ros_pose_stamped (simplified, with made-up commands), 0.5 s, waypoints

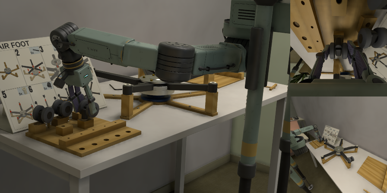R 583 340 80, 1 -33 -94, 100 3 0, 48. Base. Camera -487 1323 513, 62 -74 -26, -76 -65 3
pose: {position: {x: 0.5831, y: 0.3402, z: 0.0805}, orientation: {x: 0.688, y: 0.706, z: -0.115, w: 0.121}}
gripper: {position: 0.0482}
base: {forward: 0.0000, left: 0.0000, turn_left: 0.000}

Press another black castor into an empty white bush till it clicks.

pose: {position: {x: 0.5828, y: 0.3395, z: 0.0915}, orientation: {x: 0.688, y: 0.706, z: -0.115, w: 0.121}}
gripper: {position: 0.0388}
base: {forward: 0.0001, left: 0.0000, turn_left: 0.000}
